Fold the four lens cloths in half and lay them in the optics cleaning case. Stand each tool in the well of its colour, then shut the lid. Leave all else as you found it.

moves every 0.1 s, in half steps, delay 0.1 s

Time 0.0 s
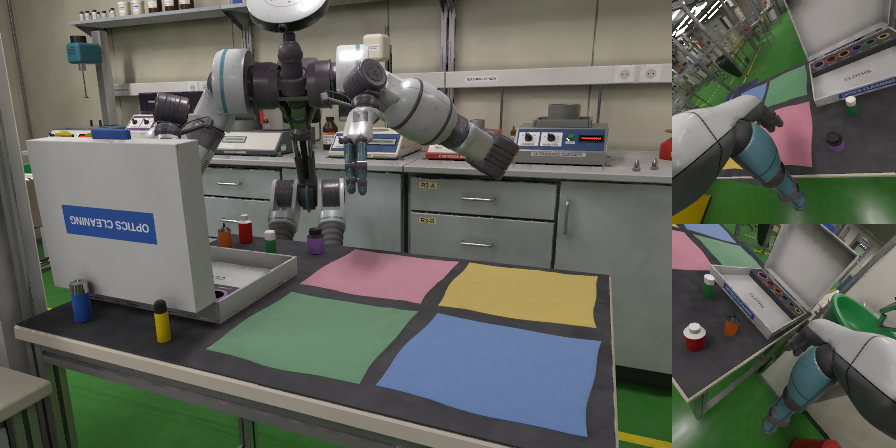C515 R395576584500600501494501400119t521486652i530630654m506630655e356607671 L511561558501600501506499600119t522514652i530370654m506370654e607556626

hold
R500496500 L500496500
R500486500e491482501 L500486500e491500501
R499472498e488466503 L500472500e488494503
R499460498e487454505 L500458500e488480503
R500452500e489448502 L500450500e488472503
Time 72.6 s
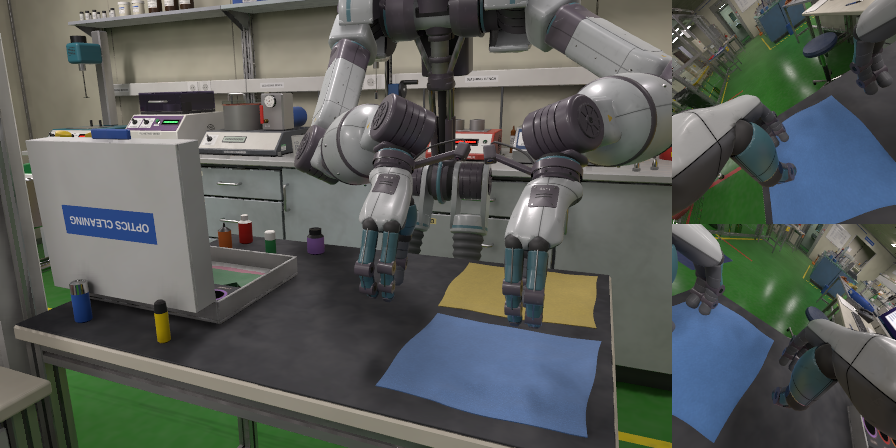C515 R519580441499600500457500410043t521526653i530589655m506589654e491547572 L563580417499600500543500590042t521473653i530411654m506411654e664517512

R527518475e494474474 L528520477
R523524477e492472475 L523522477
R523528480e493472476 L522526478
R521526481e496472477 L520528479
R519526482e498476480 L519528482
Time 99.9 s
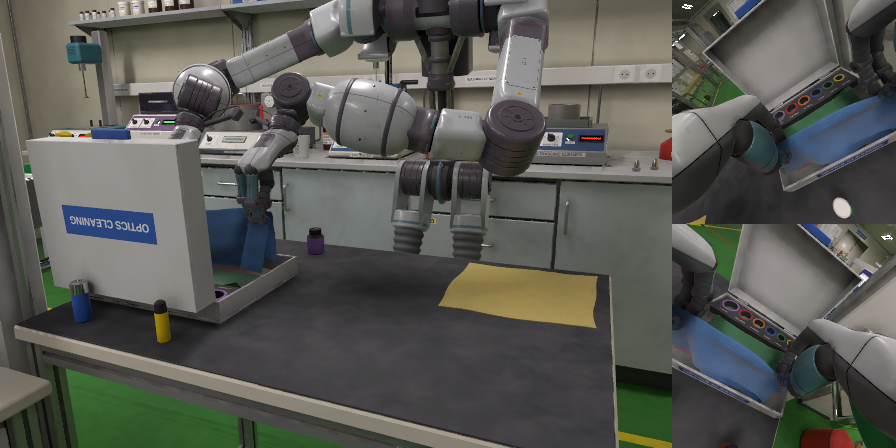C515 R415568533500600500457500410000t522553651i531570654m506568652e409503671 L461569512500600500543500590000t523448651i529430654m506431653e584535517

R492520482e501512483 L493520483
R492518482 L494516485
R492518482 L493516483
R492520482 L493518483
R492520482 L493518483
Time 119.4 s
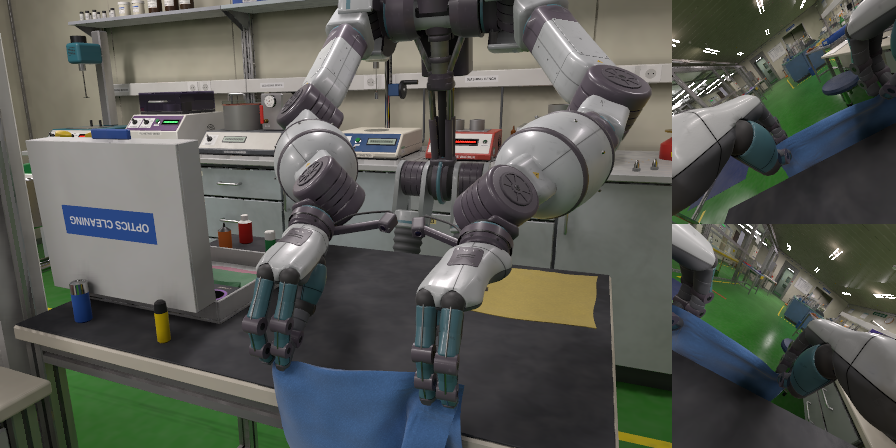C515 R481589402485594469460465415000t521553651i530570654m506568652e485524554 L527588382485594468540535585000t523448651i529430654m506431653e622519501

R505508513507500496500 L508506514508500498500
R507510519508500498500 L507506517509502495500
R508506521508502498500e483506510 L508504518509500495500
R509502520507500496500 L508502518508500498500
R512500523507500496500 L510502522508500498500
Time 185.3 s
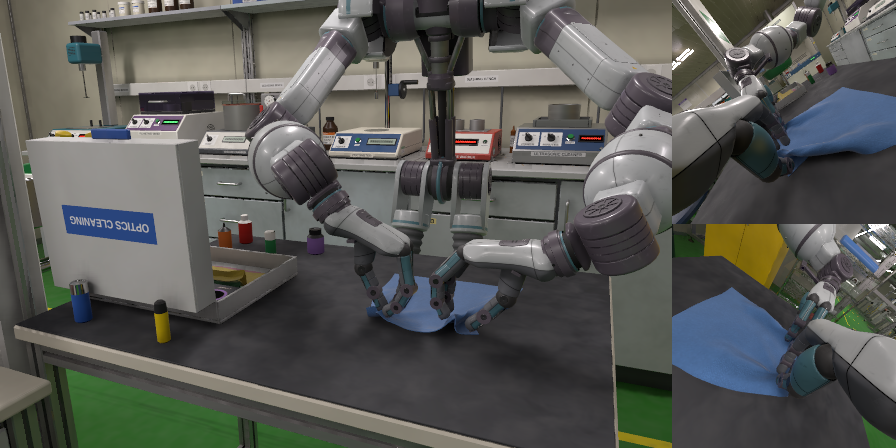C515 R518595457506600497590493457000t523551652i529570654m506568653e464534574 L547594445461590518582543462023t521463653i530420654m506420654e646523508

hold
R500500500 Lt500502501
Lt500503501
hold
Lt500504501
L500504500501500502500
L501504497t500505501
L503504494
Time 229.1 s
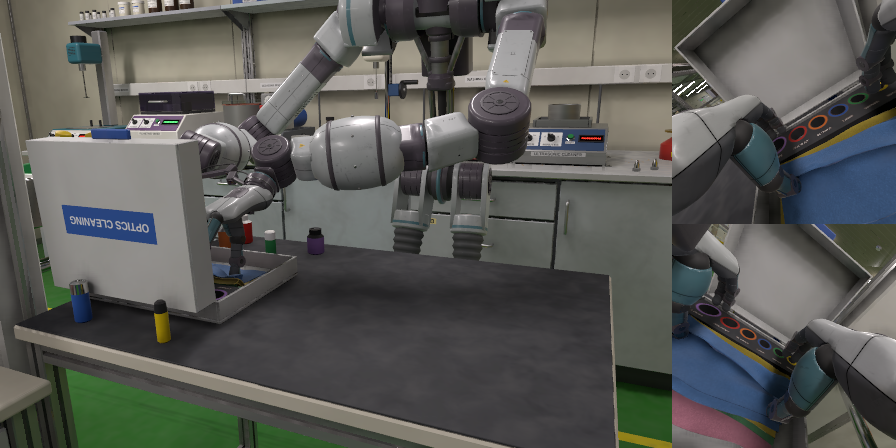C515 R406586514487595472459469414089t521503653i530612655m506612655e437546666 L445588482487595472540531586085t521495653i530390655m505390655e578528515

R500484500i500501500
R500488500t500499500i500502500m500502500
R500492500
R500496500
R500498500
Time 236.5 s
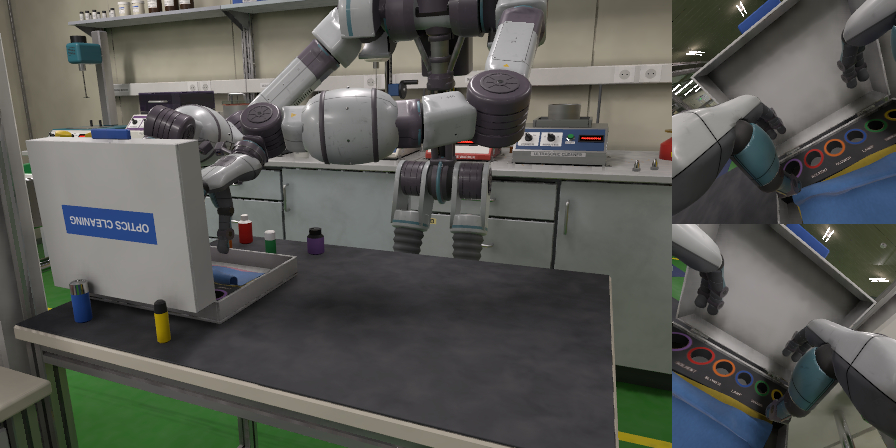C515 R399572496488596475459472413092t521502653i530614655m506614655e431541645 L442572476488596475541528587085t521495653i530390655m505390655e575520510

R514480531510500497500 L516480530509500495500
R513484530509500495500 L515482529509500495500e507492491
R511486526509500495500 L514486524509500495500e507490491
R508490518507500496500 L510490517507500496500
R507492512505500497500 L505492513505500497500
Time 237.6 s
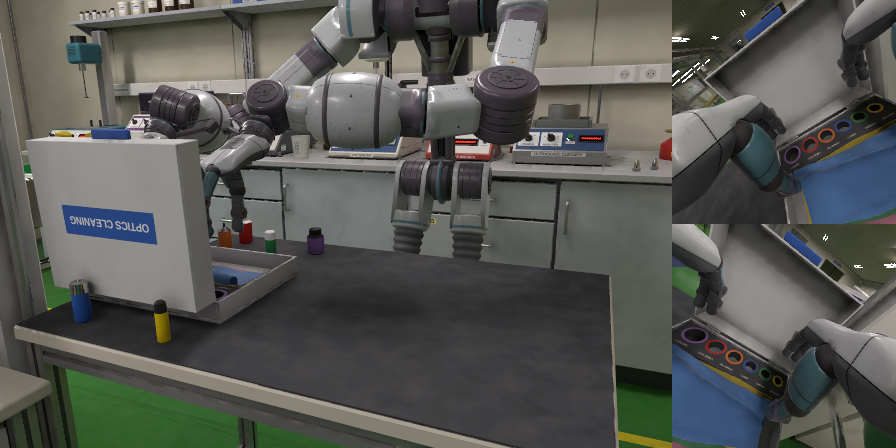C515 R403567506493598484458482411092t521502653i530614655m506614655e427536650 L447566485493598484542518589085t521495653i530390655m505390655e578518508

R506504499 L534488522
R507506500495500503500 L545488529503500501500
R506506499495500503500 L549484532e541502487
R508508498495500503500 L554486533503500498500e541500487
R510508497495500503500 L555484537e541500490
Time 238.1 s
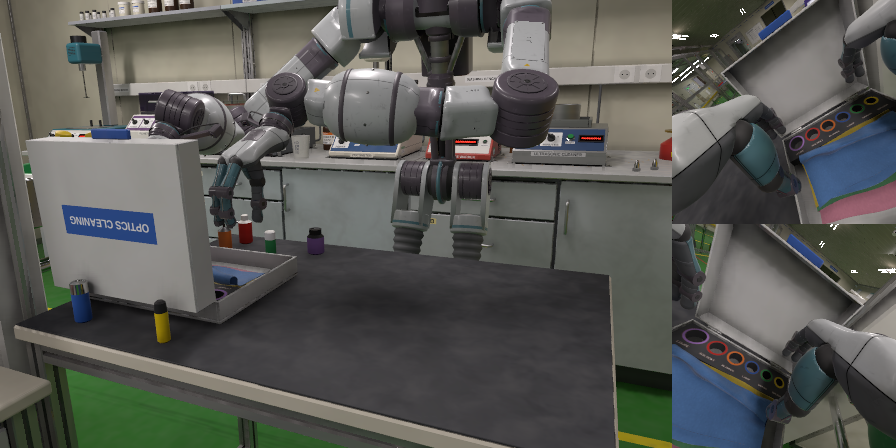C515 R404568505491598481458479412092t521502653i530614655m506614655e428538652 L455564491492599485542517589085t521495653i530390655m505390655e587520506

R511512496495500503500 L555488537502500496500e538504494
R515514494495500503500 L552492537503500498500e536506495
R523520491494500501500 L551496539503500498500e536508497
R527522491494500501500 L555498542e537510499
R529522490495500503500 L559496549503500498500e538510501
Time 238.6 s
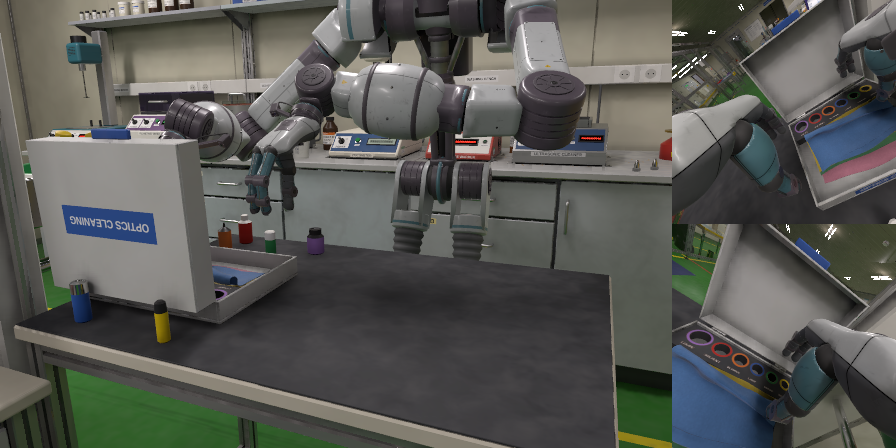C515 R408571503489596476459473413092t521502653i530614655m506614655e432542653 L471560502493599487542514589085t521495653i530390655m505390655e598521504

R529524490497500502500 L564498553505500497500e540512502
R528522488497500502500 L566498556e540512504
R523522488 L567500558502500496500e538512505
R520522491 L563498556503500498500e535512505
R515522494 L557498552505500497500e532510507
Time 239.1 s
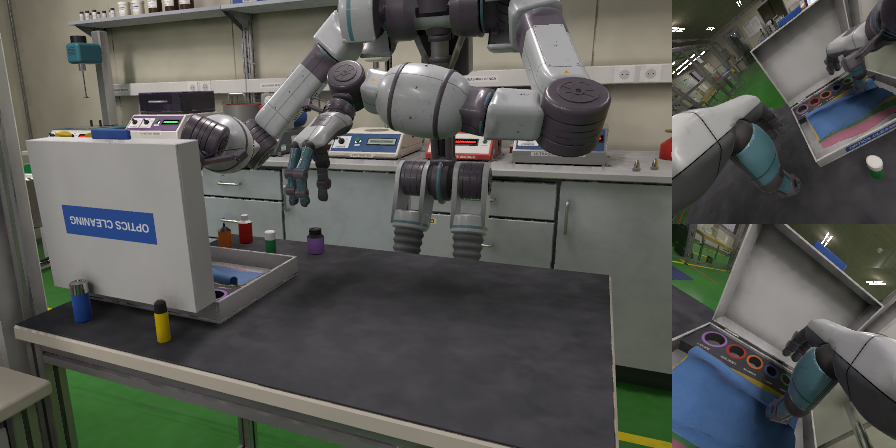C515 R415577500487595472459469414092t521502653i530614655m506614655e438548652 L488560516495599489543512590085t521495653i530390655m505390655e610525505

R512522493 L551500547e527510507
R509518492 L543498542e522508506
R509520495500500500500 L533504529e515508505
R504510495 L520500518e508504502
L508498509502500499500
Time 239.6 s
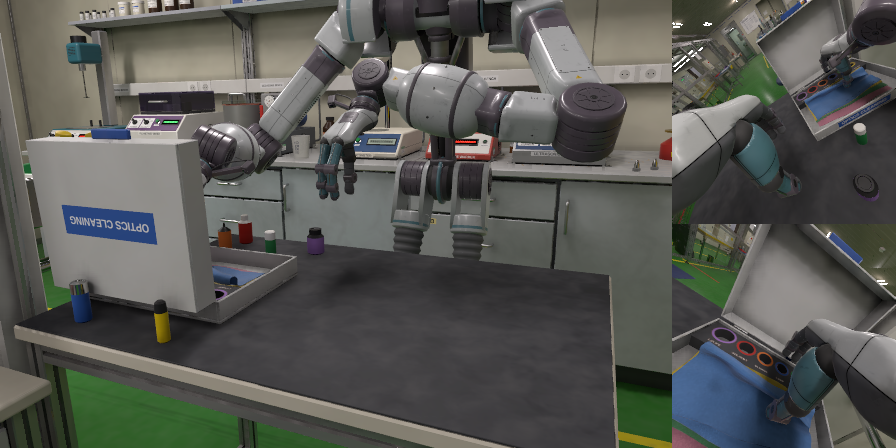C515 R418583499487595472459469414092t521502653i530614655m506614655e441551650 L501559528495599491543510590085t521495653i530390655m505390655e617527506

R502502499
hold
R500500500
hold
R498502501
R497506499
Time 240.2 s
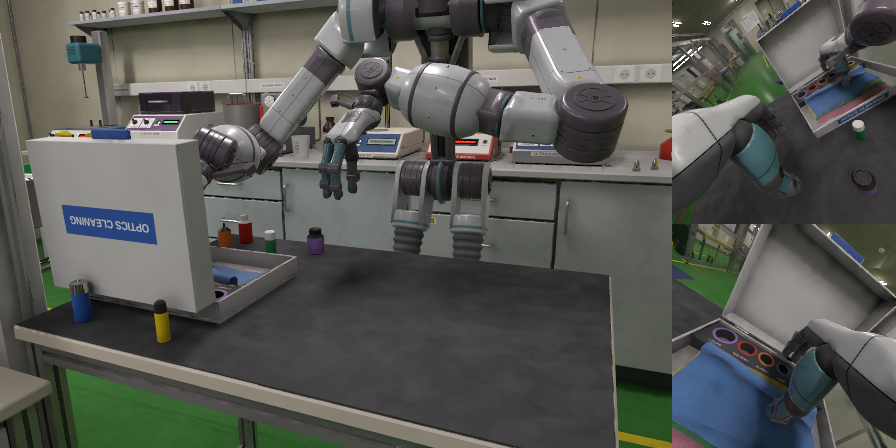C515 R419583498487595472459469414092t521502653i530614655m506614655e441551650 L502559529496600492543509590085t521495653i530390655m505390655e617527507

R496510498
R495510499
R494510497
R494506497
R492504495
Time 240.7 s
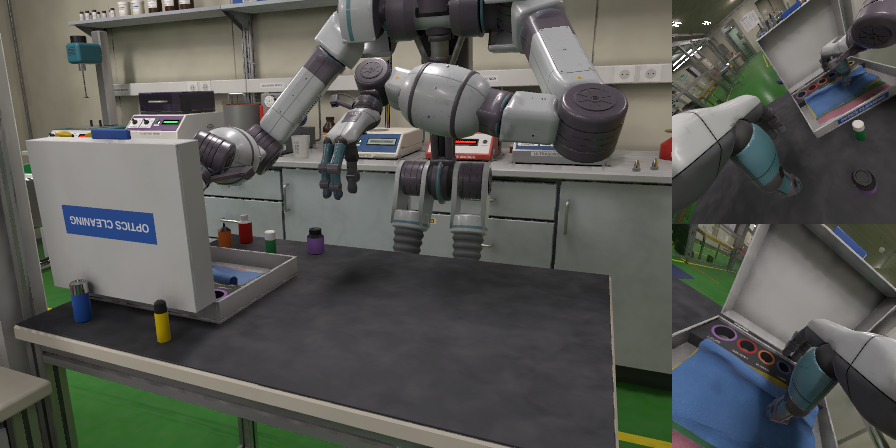C515 R417586498487595472459469414092t521502653i530614655m506614655e442551650 L502559529496600492543509590085t521495653i530390655m505390655e617527507

R491500493
R490500492
R490498492
R489500490
R489500490
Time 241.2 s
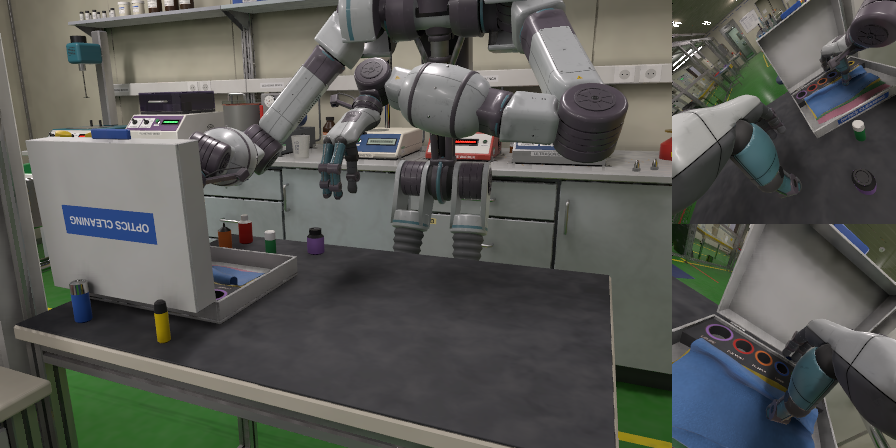C515 R415586496487595472459469414092t521502653i530614655m506614655e441551648 L502559529496600492543509590085t521495653i530390655m505390655e617527507

R489500490
R488498491
R487498494
R484500496
R483500499
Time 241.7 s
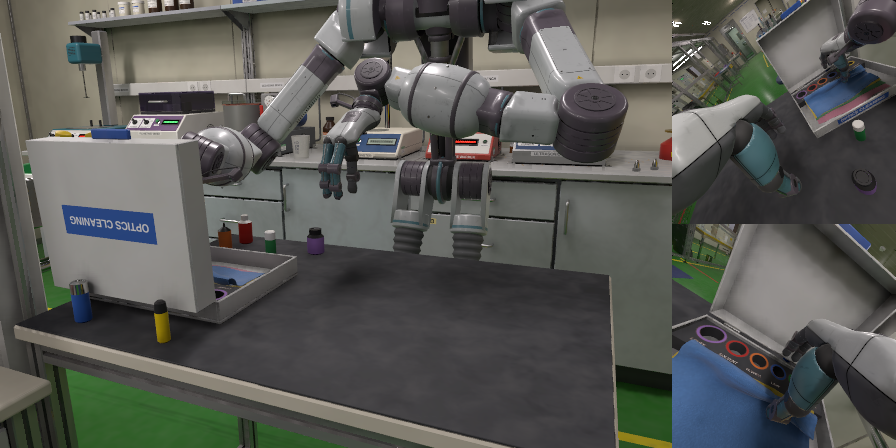C515 R412586494487595472459469414092t521502653i530614655m506614655e440550645 L502559529496600492543509590085t521495653i530390655m505390655e617527507

R481498500
R479498501
R479498501
R479498501
R478498502
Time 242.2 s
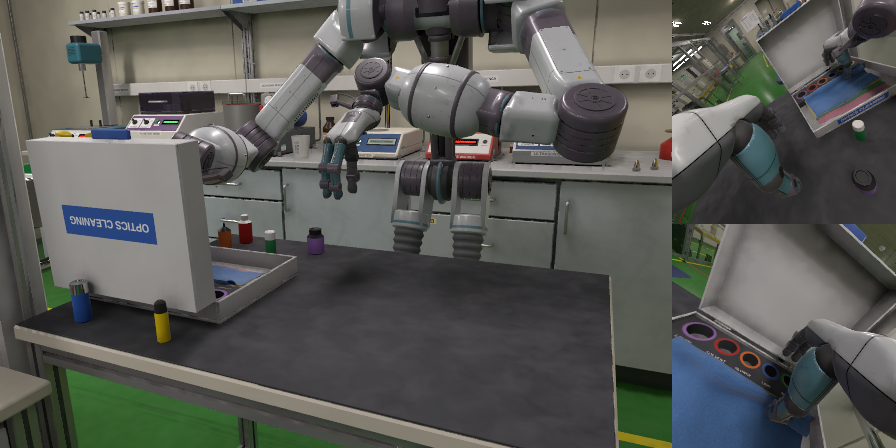C515 R407585493487595472459469414092t521502653i530614655m506614655e438548645 L502559529496600492543509590085t521495653i530390655m505390655e617527507

R476500503
R476500503e485486502
R476498503
R476498503
R477498504
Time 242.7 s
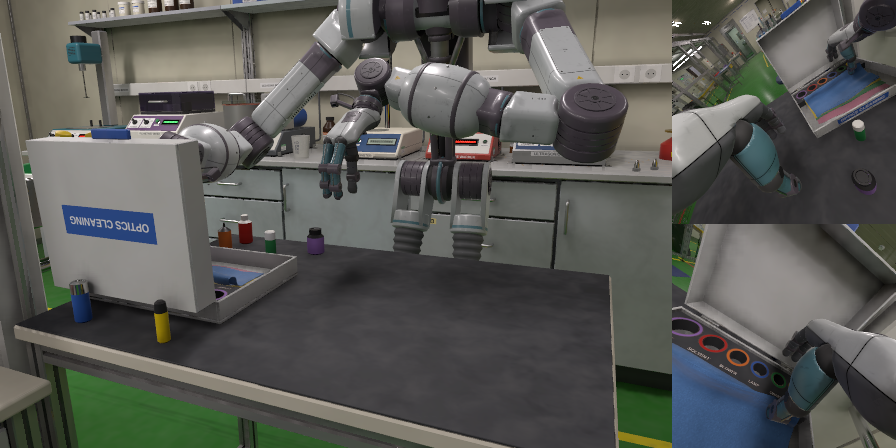C515 R401585494487595472459469414092t521502653i530614655m506614655e435545645 L502559529496600492543509590085t521495653i530390655m505390655e617527507

R479498503
R483498503
R489500502
hold
hold
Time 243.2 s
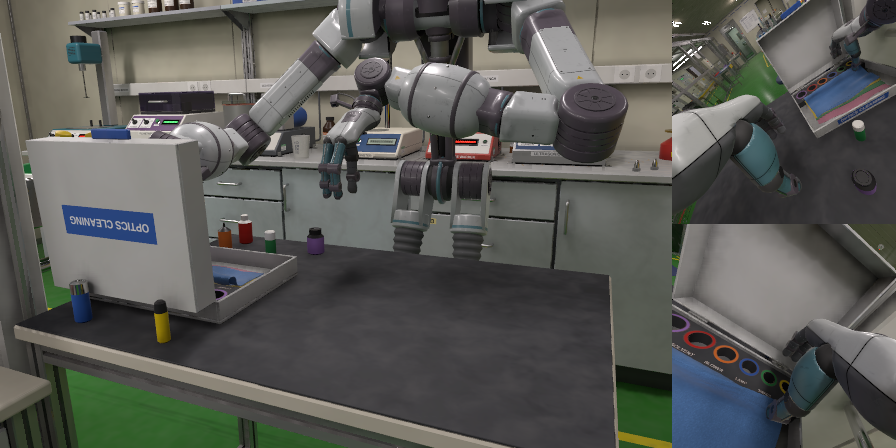C515 R396585495487595472459469414092t521502653i530614655m506614655e433543645 L502559529496600492543509590085t521495653i530390655m505390655e617527507

R500500500
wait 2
R500494500
R500488500
R500482500
R501478502
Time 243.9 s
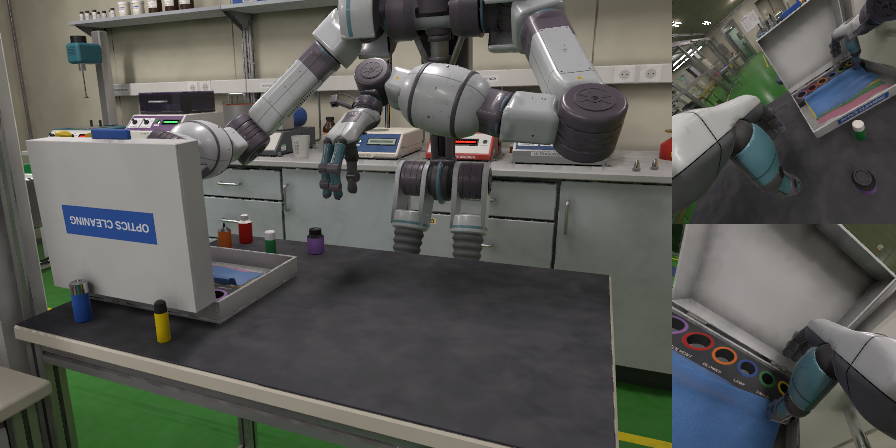C515 R395583495487595472459469414092t521502653i530614655m506614655e433543645 L502559529496600492543509590085t521495653i530390655m505390655e617527507

R501474502
R501474502t500501500i500499500m500498500
R501474506502500499500t500504500m500499500
R503472510503500498500t500508501i499496501m500498500
R506474510503500498500t500502500i500497500m500498500
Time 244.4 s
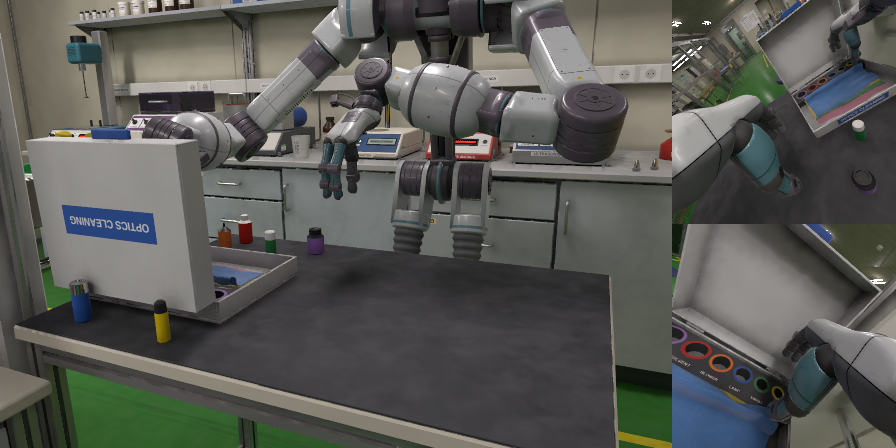C515 R396576496487595473459470414089t521504653i530614655m506613655e431541646 L502559529496600492543509590085t521495653i530390655m505390655e617527507

R505482509503500498500t500503500i500498500
R503492505503500498500t500507500i500496500m500497500
R501496502t500498500i500500499m500499500
Ri500501500
hold
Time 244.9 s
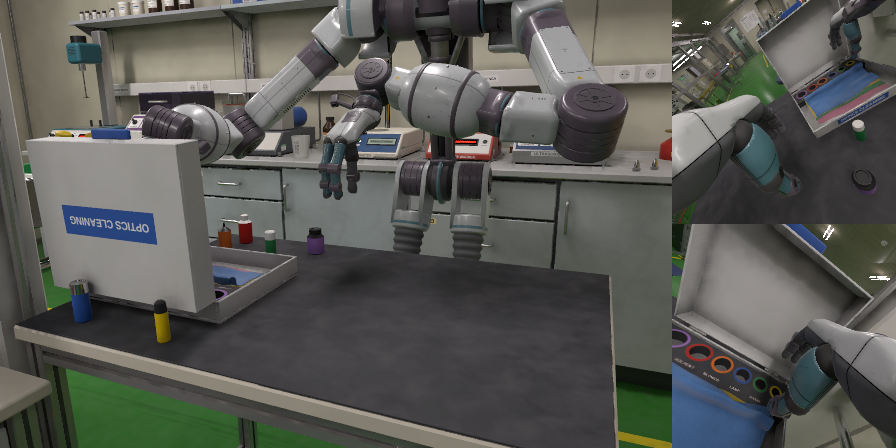C515 R397573498488596475459472413081t521509653i530609655m506610655e429539647 L502559529496600492543509590085t521495653i530390655m505390655e617527507

R501498502t500499500i500499500m500499500 Lt500499500m500501500
R504498511 L498502504502502499500t500498500
R512496523502500499500t500501500i500500499m500498500 L493504511502504499500t500493500i500503500m501502500
R523492542506500499500i500499500m500499500 L486506520502506499500t500498500i500502500
R533488560508500498500t500505500i500497500m500498500 L481506530502510499500t500497500m500502500
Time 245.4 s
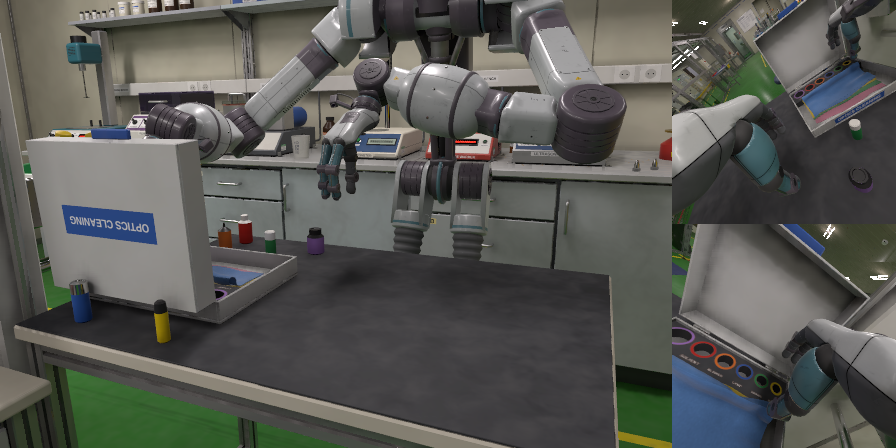C515 R399572501489596476459474413083t521506653i530610654m506609655e429539649 L501560530496600493544508589079t521491653i530391655m506391655e617528507

R538488573507500496500t500501500i500497500 L477508537503512498500t501491500i500506500m500505500
R542490579507500496500t500503500i500497500m500497500 L473512541503514498500t500498500i500502500m500503500e470504504
R545490580509500495500t500504500i500496500 L470514543503516498500t500499500m500501500e468502505
R544494578510498494500t500501500i500498500m500499500e484466567 L471512541503516498500t500496500i500503500m500503500e469504507
R543498577510498494500e488464565 L471514538503514498500t499500500i500501500m500502500e472506507
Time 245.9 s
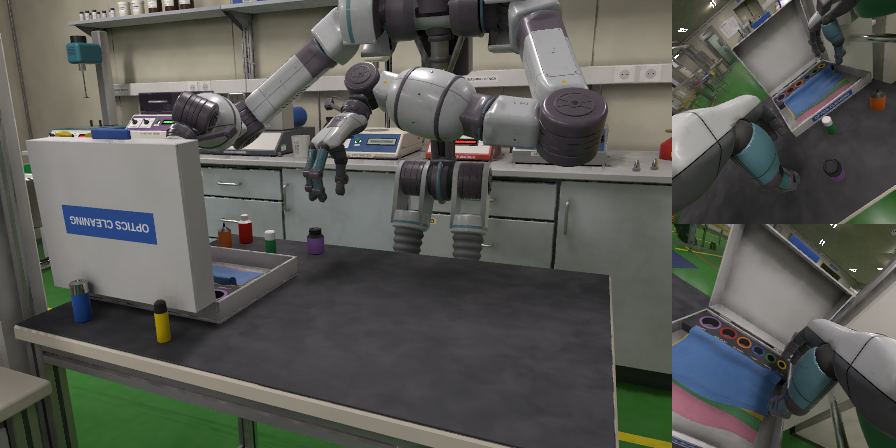C515 R409569519491598482458480412075t521510653i530605654m506606655e427534666 L495562540497600496554505584072t522487653i530394655m506395655e610529508

R545504576510500494500t500504500i500496500m500497500e491466563 L475516536503514498500t500499500i500503500m500503500
R547504579510500494500t500501500i500498500m500499500 L479514531502512499500t500498500
R549506583511500496500t500503500i500497500m500496500 L484514524502510499500t500493500i500504500m500502500
R550508580510500494500t500503500i500497500m500498500 L487516517502508499500t500499500i500502500m500502500
R546508573510500494500t500509500i500493500m500497500 L490518511502508499500t500498500i500502500m500502500
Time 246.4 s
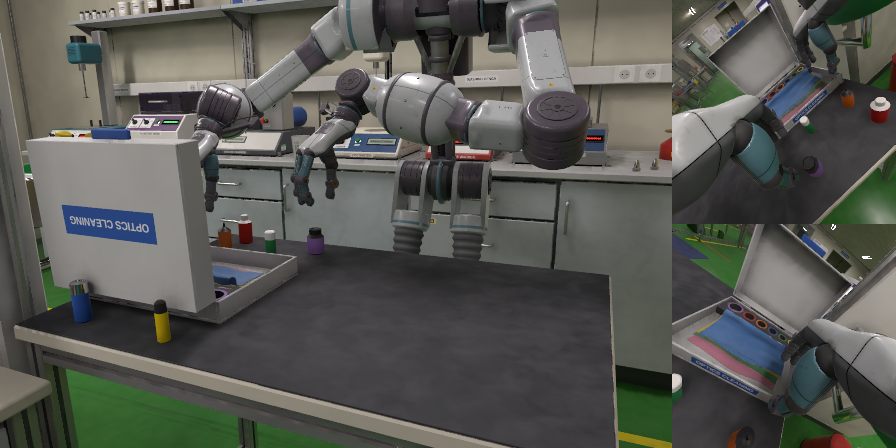C515 R422570543495599491457490410069t521513653i530601654m506603655e424525684 L488567549499600498564502576062t521481653i530399655m506398655e603531510

R535510559509500495500t500501500i500499500m500498500 L492520510503508501500t500503500
R525510546509500495500t500500499i500499500m500499500 L492522510503506501500t500501500i500501500m500502500
R516512530507500496500t500499500i500501500m500497500 L492524507500506500500i500501500
R508512518506500499500t500501500m500498500 L492522507500506500500i500502500m500502500
R505516513506500499500i500499500m500499500 L494520506t500497500
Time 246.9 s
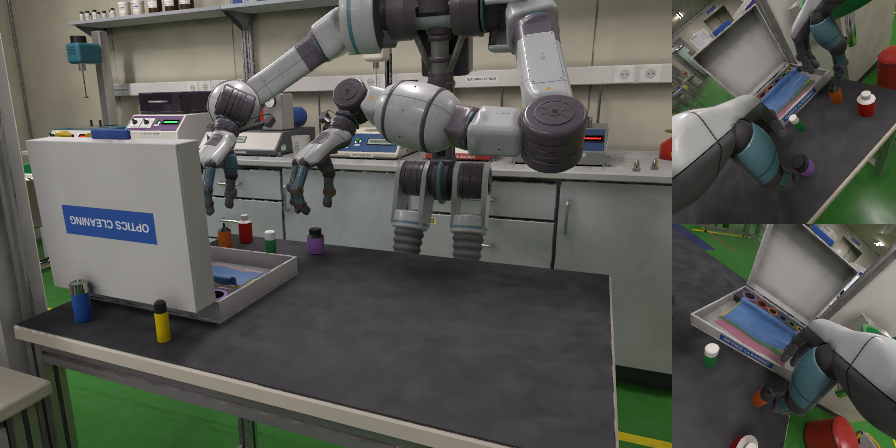C515 R430572556499600497457497410062t521516653i530598654m506600655e424518695 L486572552500600499569501572061t521483653i530400655m506401655e603533511

R506516510t500506500i500496500m500499500 L496518505502504499500t500499500e497502499
R505514509502500499500t500501500i500500501 L498514504t500498500i500502500m500501500e498498497
R503510505502500499500t500504500i500498500m500497500 L497508502t500500499i500501500
Rt500499500i500501500m500498500 Lt500500499
Lt500501500
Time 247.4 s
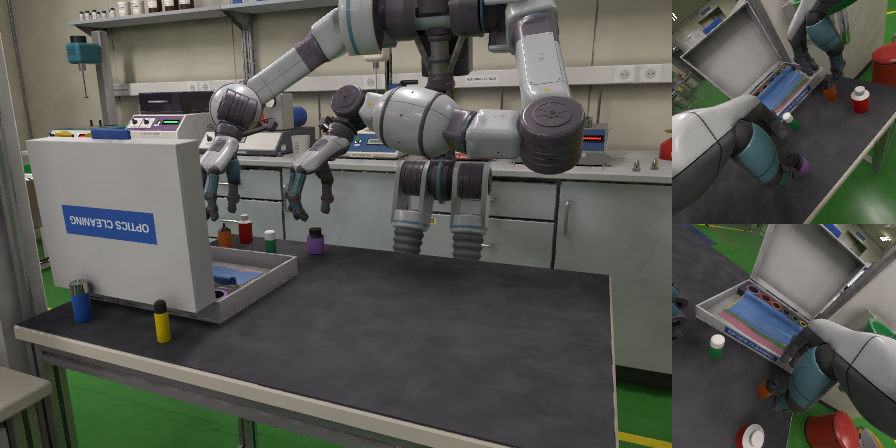C515 R431575558499600500457499410057t521520653i530597655m506598655e425518696 L485576553500600500571500571058t521481653i530403655m506402655e602533512

hold
hold
R501508502t500501500i500499500m500499500 L502508499t500499500i500502500m500501500
R502518503i500498500m500498500 L503516498t500495500i500504500m500502500
R503528505t500502500m500499500 L504524500t500497500i500503500m500503500
R502530503t500506499i500496499m500498499 L503524498t500497500i500502500m500502500
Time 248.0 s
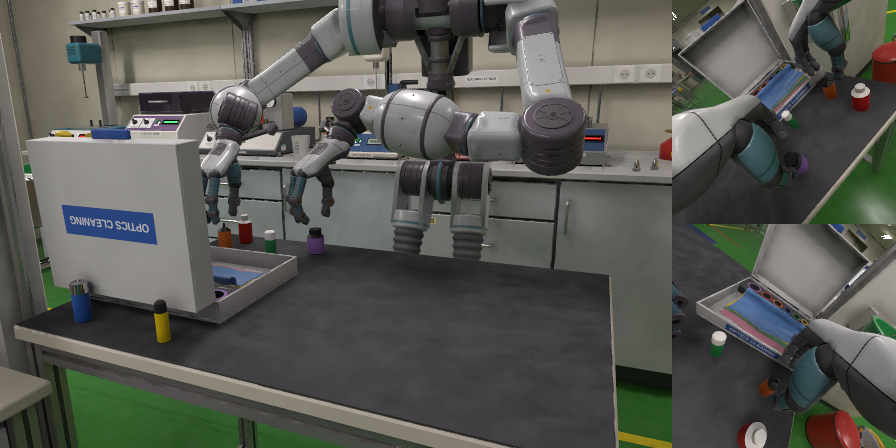C515 R432578559500600500457500410055t521520653i530595655m506596655e425519696 L486578552500600500571500571054t521479653i530405655m506404655e603534512

R503530501t500502500i500498500m500497500 L502524499t500494499i500505499m500503499
R502530499t500502500m500498500 L500522500t500498500i500503500m500503500
R500530500t500505500i500496500m500498500 L500522500i500502500m500501500
R498526501t500502500i500498500m500498500 L500520500t500497500i500503500m500502500
R500520500m500499500 L500516500t500498500i500502500m500502500e503500501
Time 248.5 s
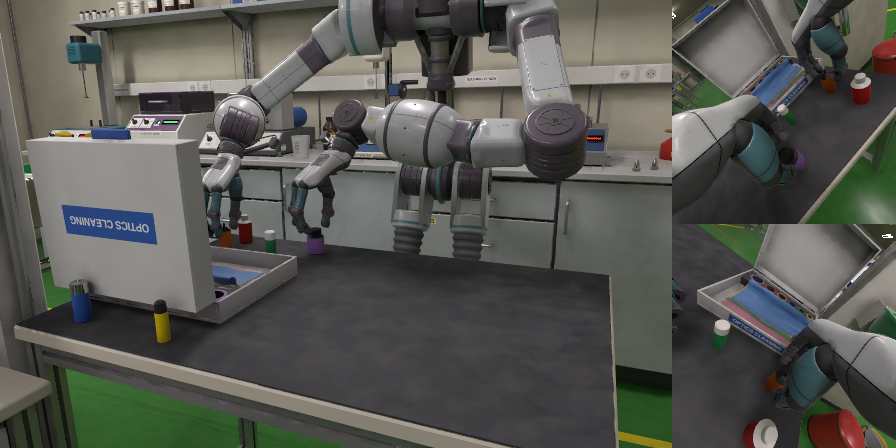C515 R432587559500600500457500410046t522526653i530591654m506593654e428523697 L486585552500600500571500571047t521476653i529409655m506408654e605536514

R500514500t500504500i500497500m500497500 L501512502i500502500m500501500
R500508500t500499500i501500500m499500500 Lt500495499i500504499m500502499
Rt500504500i500497500m500498500 L500502500t500501500i501500500m499500500
Rt500498500i500501500m500499500 Lt500497500i500502500m500501500
Rt500501500i500499500 Lt500501501i500500501
Rt500503500i500496500m500496500 Lt500497500i500504500m500504500
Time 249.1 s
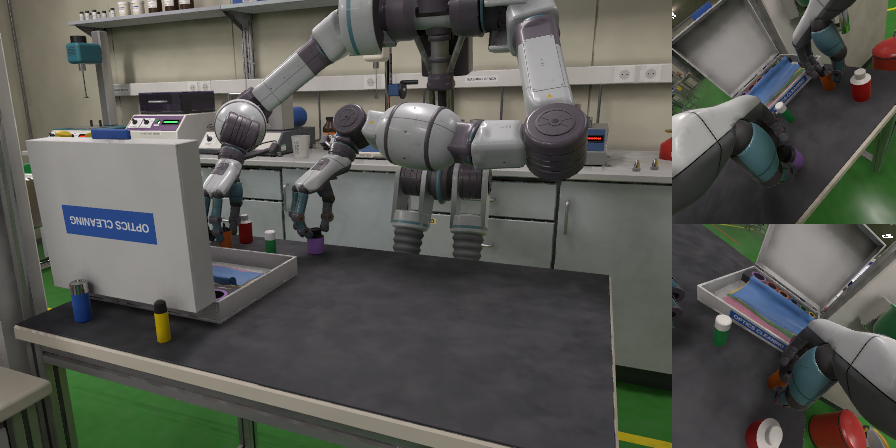C515 R432589559500600500457500410042t522527653i530589654m506590654e430524697 L486587552500600500571500571040t522472653i530413655m506410654e606537514

Rm500495500 Lt500496500i500505500m500504500
Rt500504500i500496500m500495500 Li500506500m500504500
Rt500504500i500496500m500495500 Lt500496500i500505500m500504500
Ri500496500m500495500 Lt500497500i500506500m500504500
Rt500504500i500496500m500495500 Lt500497500i500506500m500504500
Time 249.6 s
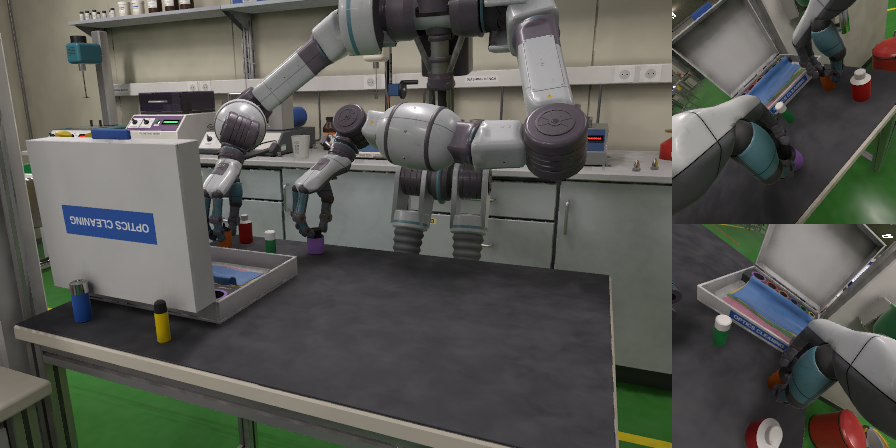C515 R432589559500600500457500410031t522532653i530583654m506583654e430524697 L486587552500600500571500571029t522467653i530420655m506416654e606537514

Rt499504500i500495500m500495500 Lt499497500i500506500m500504500
Ri500495500m500495500 Lt499501500i500501499m500504500
Rt500499500i500501500m500495500 Lt500501500i500500499m500504500
Rt500503499i500498499m500500499 Lm500504500
Rt501508498i500495499m500500499 Lm500504500
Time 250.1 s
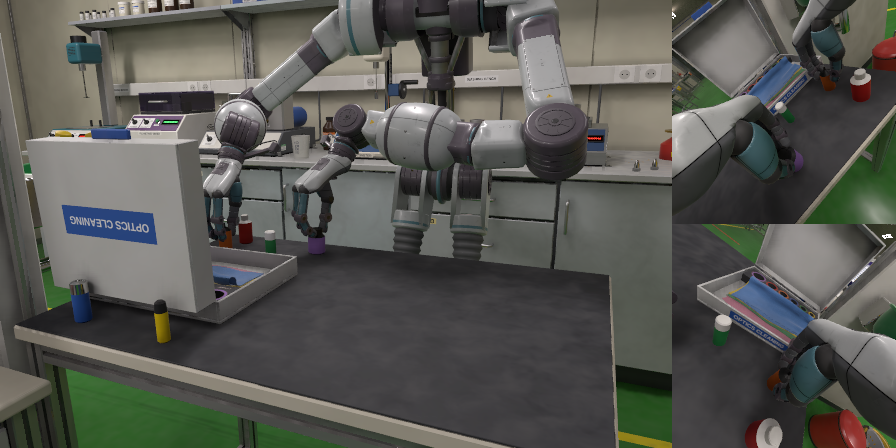C515 R432589559500600500457500410025t521533654i530580655m506577655e430524697 L486587552500600500571500571024t521467653i530424654m506421654e606537514

Rt501511498i500494499m500499499 Lt500499500i500499500m500499500
Rt501509498 Lt500494499i500502499m500500499
Rm500497499 Lt501492498i500504499m500501499
Ri499493498 Lt501492498m500502499
Rt501508498 Li500505499m500503499
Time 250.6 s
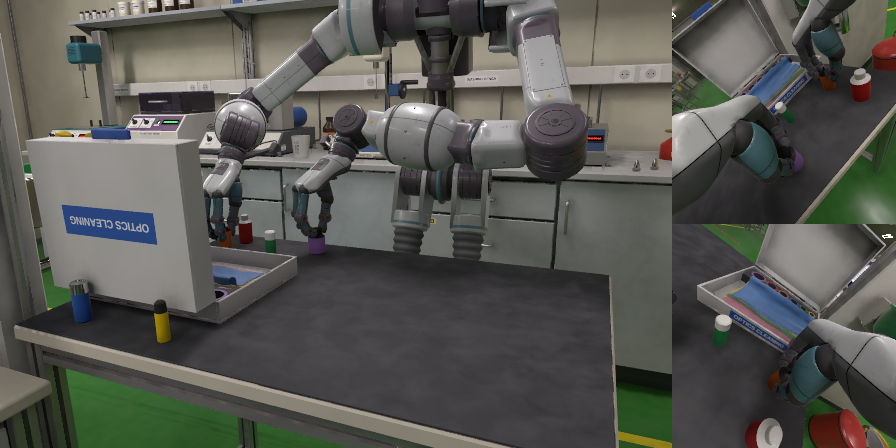C515 R432589559500600500457500410023t521535653i530580655m506578654e430524697 L486587552500600500571500571022t521465653i530424654m506422654e606537514

hold
Rt501509498
R500498500 L500498500
R500488500t501510498 L500488500
R500476500i500493498 L500476500
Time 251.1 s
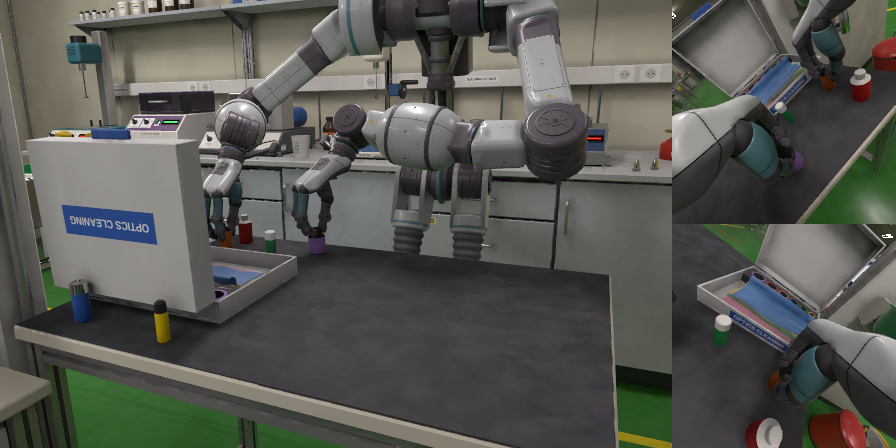C515 R432589559500600500457500410023t521535653i530579655m506577654e430524697 L486586552500600500571500571021t522465653i530424654m506423654e606537514

R500464500 L500464500
R500458500i500492498 L500458500
R498456497t501511498 L495458491e488480484
R495462491 L490460483t500492498i499505498m500503499e489476481
R491464485m500497499 L485464467t501491498i499506498e492474482
